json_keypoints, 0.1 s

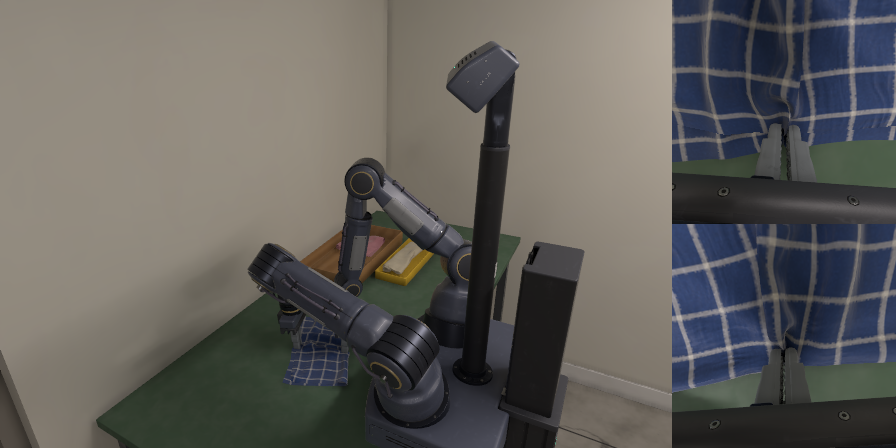R 372 -99 15, 7 2 -100, 35 -94 0, 2. L 511 -48 15, -6 -2 -100, -29 96 0, 5. Base. Camera -215 876 922, 48 -78 -40, -86 -51 -4
{"right": {"points": [364.3, -102.2, 135.1, 368.3, -89.0, 15.4, 375.9, -109.6, 15.4]}, "left": {"points": [518.4, -45.9, 134.3, 507.4, -36.2, 14.6, 514.6, -60.3, 14.6]}, "base": [0.0, 0.0, 0.000]}

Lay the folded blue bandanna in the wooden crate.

{"right": {"points": [363.7, -102.6, 148.6, 367.5, -89.2, 28.9, 375.4, -110.5, 28.9]}, "left": {"points": [518.0, -46.2, 148.3, 507.3, -38.2, 28.6, 513.2, -58.1, 28.5]}}
